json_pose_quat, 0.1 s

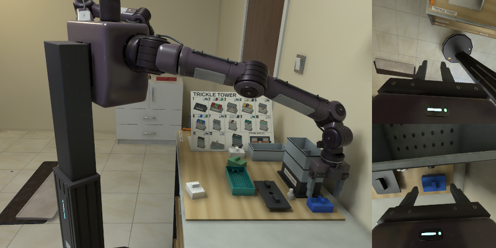R 453 -668 70, 0 0 -100, 76 -65 0, 83. L 384 257 336, 0 0 -100, -55 -83 -1, 34. Base. Camera -451 -916 584, 66 67 -34, 73 -69 5
{"right": {"position": [0.453, -0.668, 0.070], "rotation": [0.002, -0.907, -0.420, -0.001], "gripper": 0.083}, "left": {"position": [0.384, 0.257, 0.336], "rotation": [0.002, -0.957, 0.289, -0.002], "gripper": 0.034}, "base": [0.000, 0.000, 0.000]}

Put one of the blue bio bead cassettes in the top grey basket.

{"right": {"position": [0.454, -0.669, 0.056], "rotation": [-0.002, -0.907, -0.420, -0.001], "gripper": 0.043}}
